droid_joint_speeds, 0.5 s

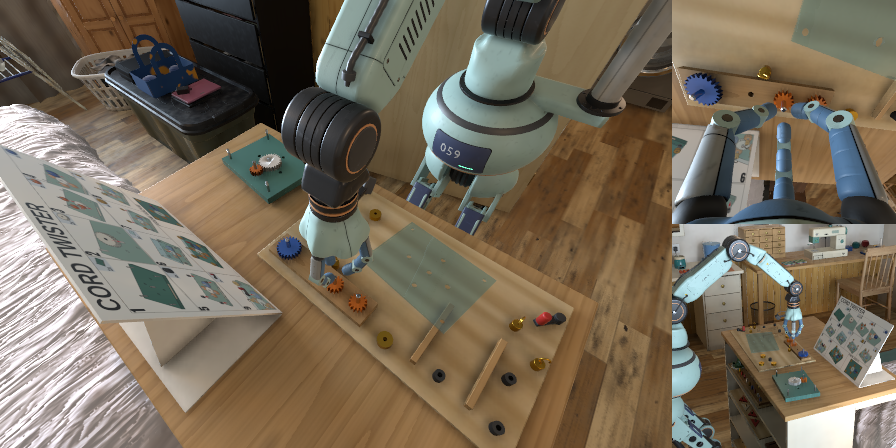R joints 0 39 86 0 46 -67, 551 3 880, 0 0 -100, 39 92 0, 20, tips 0 -18 147, 15 9 146, -15 9 147. Torso joints 270. Base. Camera 741 173 1306, -47 -42 -78, -64 76 -2

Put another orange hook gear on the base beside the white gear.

[0.00, 0.09, -0.01, 0.00, -0.08, 0.00, 0.86, 0.000, 0.000, 0.000, 0.000, 0.000, 0.000, 0.000, 0.000, 0.000, 0.000, 0.000, 0.000, 0.000]
